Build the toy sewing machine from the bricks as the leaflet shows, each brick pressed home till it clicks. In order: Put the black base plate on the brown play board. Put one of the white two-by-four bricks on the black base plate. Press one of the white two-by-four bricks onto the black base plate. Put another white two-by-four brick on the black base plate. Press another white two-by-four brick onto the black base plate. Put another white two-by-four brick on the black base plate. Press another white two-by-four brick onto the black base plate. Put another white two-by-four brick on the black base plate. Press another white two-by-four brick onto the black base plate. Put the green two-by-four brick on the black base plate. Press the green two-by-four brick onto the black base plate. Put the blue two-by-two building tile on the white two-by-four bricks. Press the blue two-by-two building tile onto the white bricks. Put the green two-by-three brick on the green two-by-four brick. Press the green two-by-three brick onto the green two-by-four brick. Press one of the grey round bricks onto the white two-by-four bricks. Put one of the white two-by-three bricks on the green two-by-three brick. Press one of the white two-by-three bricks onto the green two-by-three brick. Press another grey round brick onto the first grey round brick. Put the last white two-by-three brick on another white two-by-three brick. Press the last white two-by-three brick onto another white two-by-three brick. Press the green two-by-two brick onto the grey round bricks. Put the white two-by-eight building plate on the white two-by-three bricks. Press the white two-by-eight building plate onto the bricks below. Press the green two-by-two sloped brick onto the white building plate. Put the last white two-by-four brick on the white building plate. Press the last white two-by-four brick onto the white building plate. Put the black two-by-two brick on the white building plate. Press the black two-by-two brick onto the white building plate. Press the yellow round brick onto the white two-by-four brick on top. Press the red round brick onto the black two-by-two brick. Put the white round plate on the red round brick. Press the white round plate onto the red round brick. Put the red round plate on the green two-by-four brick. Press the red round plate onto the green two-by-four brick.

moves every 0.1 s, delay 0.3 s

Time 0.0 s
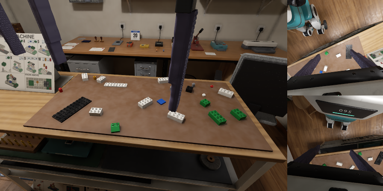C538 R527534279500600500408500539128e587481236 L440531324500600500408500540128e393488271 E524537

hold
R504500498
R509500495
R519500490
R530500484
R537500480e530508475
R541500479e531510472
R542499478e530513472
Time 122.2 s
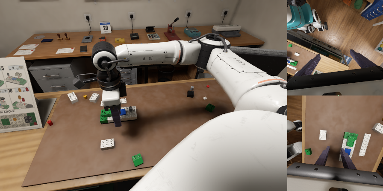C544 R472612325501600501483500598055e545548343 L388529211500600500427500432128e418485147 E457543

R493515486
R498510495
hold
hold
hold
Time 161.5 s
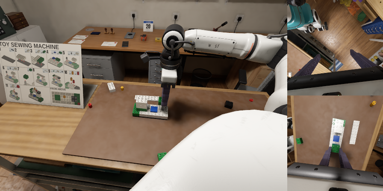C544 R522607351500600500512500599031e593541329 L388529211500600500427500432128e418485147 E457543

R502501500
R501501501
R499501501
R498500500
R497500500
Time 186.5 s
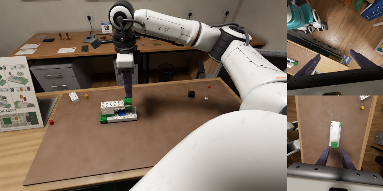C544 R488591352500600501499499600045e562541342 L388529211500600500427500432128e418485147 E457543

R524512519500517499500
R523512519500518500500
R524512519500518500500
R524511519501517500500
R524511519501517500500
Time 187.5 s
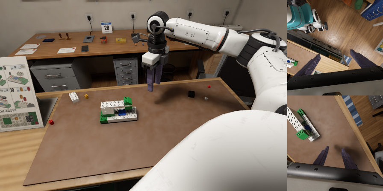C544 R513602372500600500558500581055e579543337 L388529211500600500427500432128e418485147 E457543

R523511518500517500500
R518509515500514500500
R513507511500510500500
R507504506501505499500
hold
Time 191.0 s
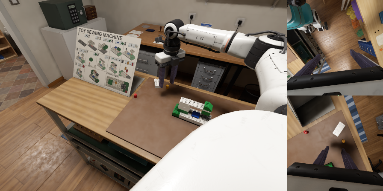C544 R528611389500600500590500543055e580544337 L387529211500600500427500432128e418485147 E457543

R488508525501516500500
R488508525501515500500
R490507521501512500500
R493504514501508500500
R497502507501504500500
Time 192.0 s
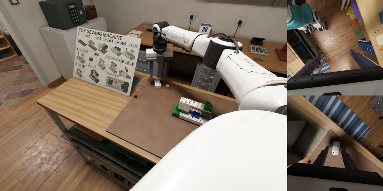C544 R518618407500600500600500505055e557547343 L388529211500600500427500432128e418485147 E457543

R503513499
R502516499
R500515500501500500500
R500509500
hold
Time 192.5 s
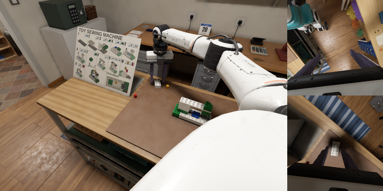C544 R519623407500600500600500505055e557549342 L387529211500600500427500432128e418485147 E457543

hold
R500500500500500500460
R500500500500500500460
R500500500500500500460
hold
R500500500500500500460
R500500500500500500469
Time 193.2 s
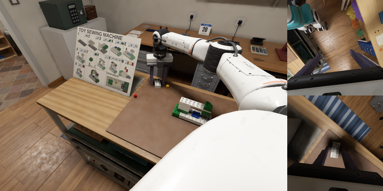C544 R519625407500600501600500505051e557550342 L388529211500600500427500432128e418485147 E457543

hold
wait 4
R500493499499500500500
R502484498
R507475492500495500500
R513470484500489500500
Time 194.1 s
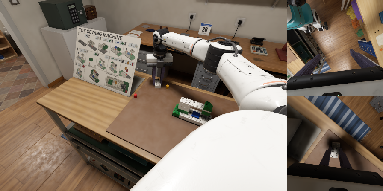C544 R519625407500600500600500505031e557550342 L388529211500600500427500432128e418485147 E457543

R520472476499486500500
R524477471499484500500
R526481468499482500500
R525483466498482500500
R523483465498482500500
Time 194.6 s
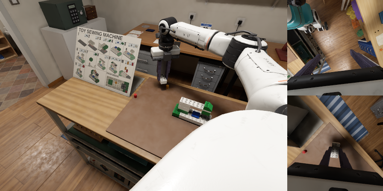C544 R526611399500600501598499522031e570545340 L388529211500600500427500432128e418485147 E457543

R522484464499482500500
R520485462499482500500
R518486461499482500500
R516486460498482500500
R515486460498483500500
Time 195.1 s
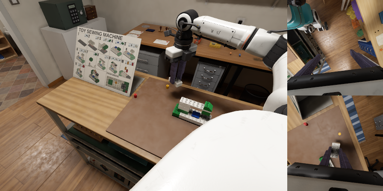C544 R539602380500600501585499553031e592541330 L388529211500600500427500432128e418485147 E457543

R515487460499483500500
R515488460499482500500e522496474
R514497462499482500500e520498473
R512507467499484500500e517499475
R507513480499491500500
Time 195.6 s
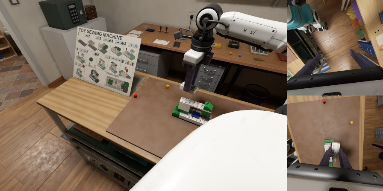C544 R548594359500600501563499578031e607536316 L388529211500600500427500432128e418485147 E457543

R502515493499497500500
R501510499
hold
R500500500
hold
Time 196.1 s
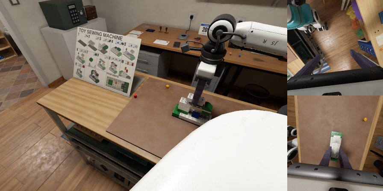C544 R553599347501600500547500588031e615536305 L388529211500600500427500432128e418485147 E457543

R500501500
R502503500500499500500
R503506499
R502506499
R501505499
R501503499
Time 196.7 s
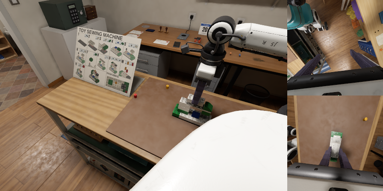C544 R553600347501600500547500589031e615536305 L388529211500600500427500432128e418485147 E457543

R502501499
R503501500
R502501501499500500500
R500501502
R498501501
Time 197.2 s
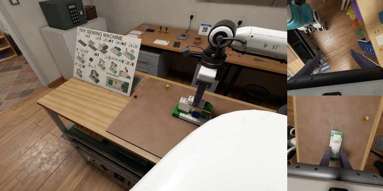C544 R554602347500600501547499588031e616535304 L388529211500600500427500432128e418485147 E457543

R498502501
R499503500501500501514
hold
hold
hold
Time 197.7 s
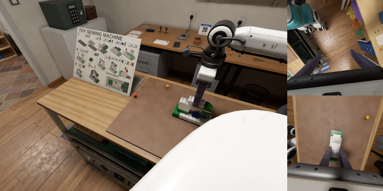C544 R554602347500600500547500588031e616535304 L387529211500600500427500432128e418485147 E457543

hold
hold
R500498500
R500488500
R500479500
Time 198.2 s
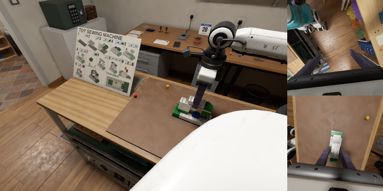C544 R554603347500600500547500588045e616535304 L388529211500600500427500432128e418485147 E457543

R500485500
hold
R500500500
R500500500500500499468
hold
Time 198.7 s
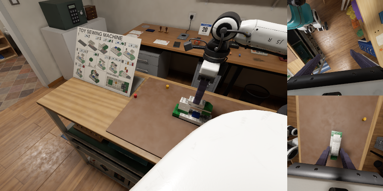C544 R554597347499600500547500588045e616535304 L388529211500600500427500432128e418485147 E457543

hold
hold
hold
hold
R500501500
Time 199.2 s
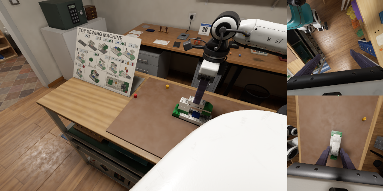C544 R554597347500600500547500588039e615535304 L388529211500600500427500432128e418485147 E457543

R500503500
R500507500
R500514500
R500518500
R500519500
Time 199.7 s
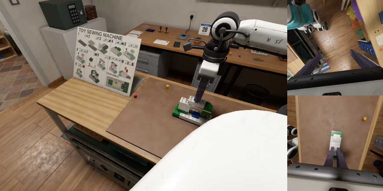C544 R554598347500600500547500588013e615535304 L388529211500600500427500432128e418485147 E457543

hold
hold
hold
R500507500
R500498500
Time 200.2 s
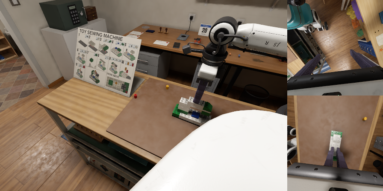C544 R554599348500600501547499588013e616535305 L388529211500600501427501432128e418486148 E457543

R500490500
R503483499
R516482499e506502489
R531485500500502500500
R542497500499503501500
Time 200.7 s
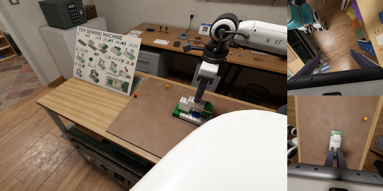C544 R554596346500600500547500588013e616535304 L388529211500600500427500432128e418485147 E457543

R547508499499503500500
R549514499500503499500
R549515500500503500540e509500468
R549515500500503500540e507502471
R549514500500503499540e505502476
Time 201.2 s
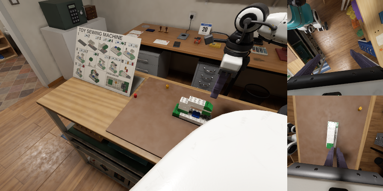C544 R574594346500600500550500586013e622534288 L388528211500600500427500432128e418485147 E457543

R549514499500504499536e503500480
R549514499501504499500e502501483
R549514500501503499500e502503484
R549515500500503500500e501503491
R548515500500503500500e501504493
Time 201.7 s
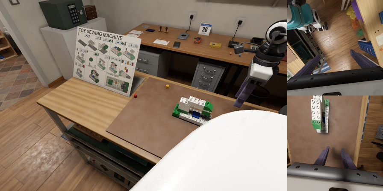C544 R601602346500600499556501583053e625534275 L387528211500600500427500432128e418485147 E457543

R544513499500503499500e500502497
R533509499e500501498
R520505500500502499500e500502499
R509502501e500500499
hold
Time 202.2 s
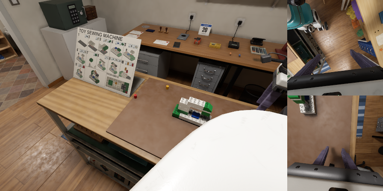C544 R626609346499600499560501580054e625536272 L387528211500600500427500432128e418485147 E457543

hold
hold
R500500500 B500500498
B500500489
B500500472
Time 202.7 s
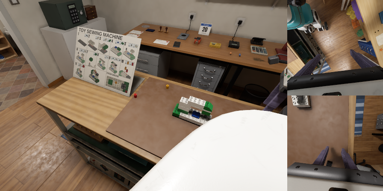C544 R630610346500600500561500579054e625537272 L388529211500600500427500432128e418485147 E457543

R501500499 L500500501 B500500457
R502500499 B500500450
B500500455
B500500468
hold
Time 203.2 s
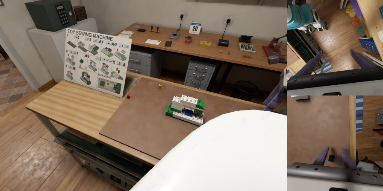C544 R630610346500600499561500579054e627536269 L387528211500600500427500432128e416485149 E457543

R498500501 L500500499
hold
hold
hold
R500507500
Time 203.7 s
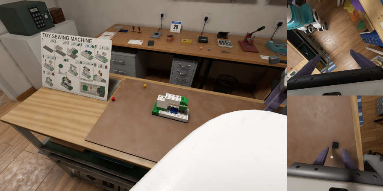C544 R630610346500600500561500579054e625537272 L388528211500600500427500432128e418485147 E457543

R500515500
R500518500
R500516501
R500510500
hold
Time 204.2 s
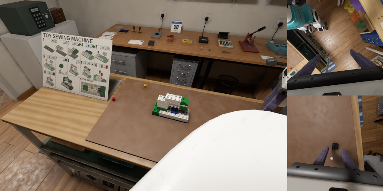C544 R630615346500600499561500579054e625537273 L388528211500600500427500432128e418485147 E457543

hold
hold
R501506500501500500500
R501512500
R500515500e499507500
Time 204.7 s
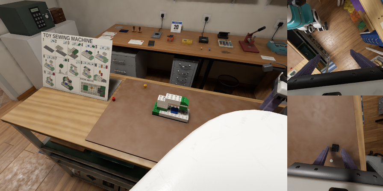C544 R629618346500600500561500579054e625538273 L388528211500600500427500432128e418485147 E457543

R500514500
R500508500
R500502500
hold
R500500500500500500460
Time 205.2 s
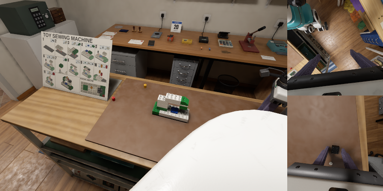C544 R630624346500600500561500579054e625540273 L388528211500600500427500432128e418485147 E457543

R500500500500500500460
R500500500500500500460
hold
R500500500500500500460
R500500500500500500490
R500500500500500500490
R500500500500500500490
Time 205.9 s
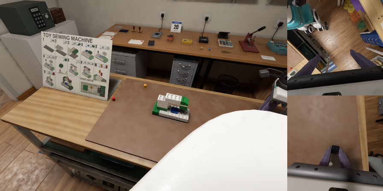C544 R630624347500600501561500579031e625540273 L388528211500600500427500432128e418485147 E457543

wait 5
R499492500
R496483500500499500500
R483475501499498500500
R469471503499497500500e500494500
R457474505500496500500
R451481505500496500500
R448484505499496500500
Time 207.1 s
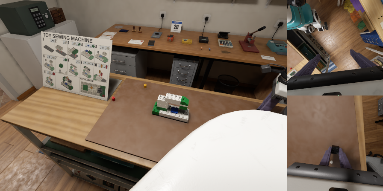C544 R624616347500600500560500580031e625537273 L388528211500600500427500432128e418485147 E457543

R447484505499496501500e498498517
R448484505500496501500e497503520
R448484505500496501500
R448484505500495501500
R448484505500495501500
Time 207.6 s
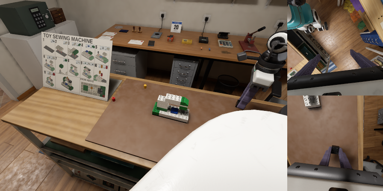C544 R597606349501600500553500585031e624536281 L388529211500600500427500432128e418485147 E457543

R448484505500496501500
R448484505500496500500
R448484505500495500500
R448484505500495501500
R448484505499496501500
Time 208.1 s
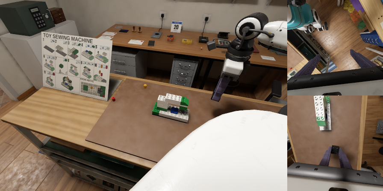C544 R569597352500600500546500589031e618535299 L388529211500600500427500432128e418485147 E457543

R448484505499496500500
R448484506500496500500
R448485506501496501500
R449489505501495501500
R452498504500495500500e461500528 Le500500501
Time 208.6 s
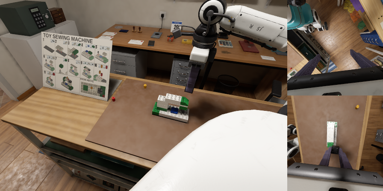C544 R540588354501600499538500592031e602538322 L388529211500600500427500432128e418485147 E457543

R467519503500497500500
R485537502501498501500
R497537500
R501525500500499501500
R500513500
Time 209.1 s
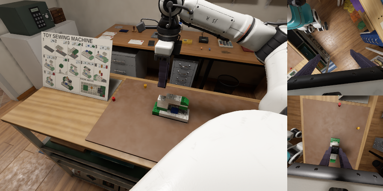C544 R517589356501600500532500595031e587539334 L388528211500600500427500432128e418485147 E457543

hold
hold
hold
R503500499
R505501499
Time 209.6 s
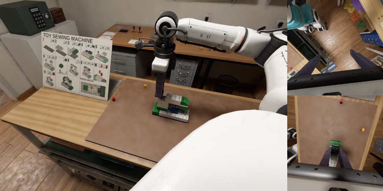C544 R517599356500600500530500595031e587541333 L388528211500600500427500432128e418485147 E457543

R506503498
R507504498
R505505499
R502505499
R501503499
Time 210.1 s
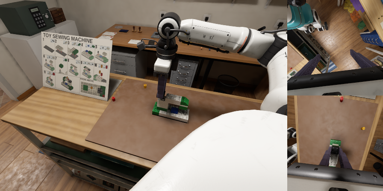C544 R519600356500600500530500595031e589541332 L388528211500600500427500432128e418485147 E457543

R502501498
R502501499
R502501501
R500501502
R499501502
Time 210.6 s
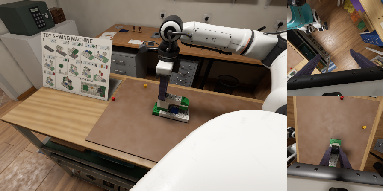C544 R520601355500600500530500595031e591541331 L388528211500600500427500432128e418485147 E457543

R499502501
R499502500501501500514
R500503500
R500502501500500500500
hold
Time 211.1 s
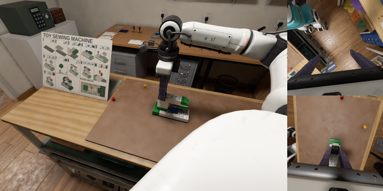C544 R520601355500600500531500595031e590541331 L388528211500600500427500432128e418485147 E457543

hold
hold
R500498500
R500489500
R500481500
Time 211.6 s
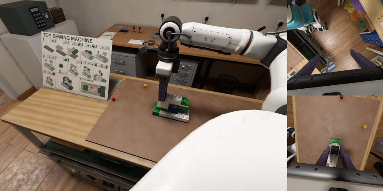C544 R520602355500600500531500595045e590541331 L388528211500600500427500432128e418485147 E457543

R499485500
hold
R500500500
R500501500500500500468
hold
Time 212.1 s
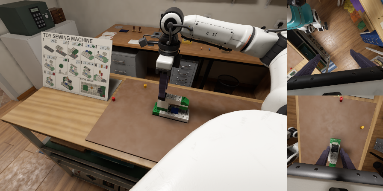C544 R520596355500600500531500595045e590540331 L388528211500600500427500432128e418485147 E457543

hold
hold
hold
hold
hold
R500503500
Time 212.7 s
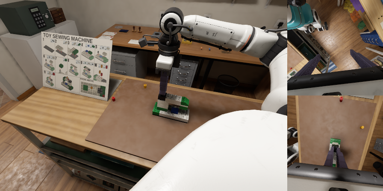C544 R520596355500600500531500595013e590540331 L388528211500600500427500432128e418485147 E457543

R500507500
R500512500
R500514500
R500513500
hold
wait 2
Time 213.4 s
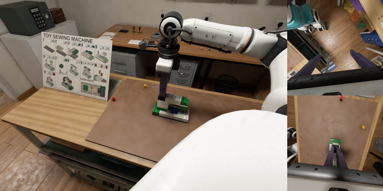C544 R520599356500600501531499595013e590541332 L388529211500600501427501432128e418485148 E457543

R501504500
R501497500
R501489500
R500481502
R498479513
R496484528
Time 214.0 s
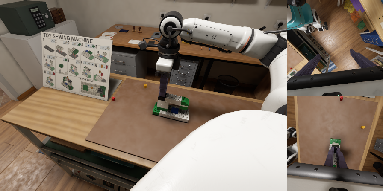C544 R520597355500600500531500595013e590540331 L388528211500600500427500432128e418485147 E457543

R495501539
R494518544500500500526
R491527545e478504511
R488530545
R483530542
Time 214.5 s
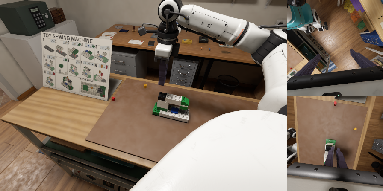C544 R519591366500600500531501595013e585540334 L388528211500600500427500432128e418485147 E457543

R480532539
R476533536
R475531531
R480524522
R487515514
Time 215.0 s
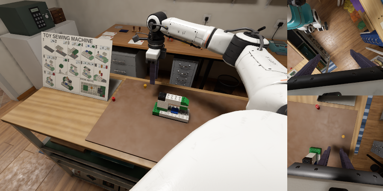C544 R510609391500600498531501595039e563545342 L388529211500600500427500432128e418485147 E457543

R493508508
hold
hold
hold
R500507500
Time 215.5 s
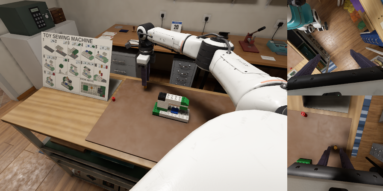C544 R502618400500600499531501595039e551548343 L388529211500600500427500432128e418485147 E457543

R499514500
R499516500
R500514500
R500509500
hold
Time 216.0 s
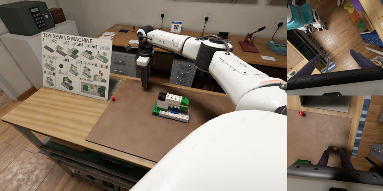C544 R501622400500600500531500595039e550550343 L388529211500600500427500432128e418485147 E457543

R500500501501500500500
R500500501501500500462
hold
R500500500
hold
